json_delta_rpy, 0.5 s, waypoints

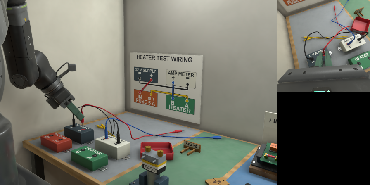R 493 311 93, 56 -21 -80, -34 -94 0, 7. Base. Camera -28 -394 347, 75 63 -20, 64 -77 0

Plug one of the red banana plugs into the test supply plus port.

{"arm": {"position": {"x": 3.3, "y": -0.4, "z": -10.0}, "rotation": {"roll": 0.9, "pitch": 1.7, "yaw": 0.0}, "grip": 0.00}}
